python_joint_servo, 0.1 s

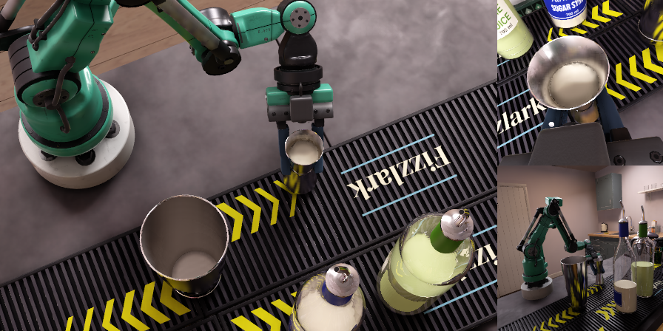R joints -37 36 158 -52 100 98, 292 47 73, 34 -72 -60, -91 -42 0, 28. Camera 365 -300 1026, -13 32 -94, 93 37 -1
arm.servo_j([-0.652, 0.624, 2.761, -0.915, 1.741, 1.703])
arm.gripper.move(0.028)

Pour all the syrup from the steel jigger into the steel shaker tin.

arm.servo_j([-0.641, 0.463, 2.650, -0.914, 1.746, 1.707])
arm.gripper.move(0.000)
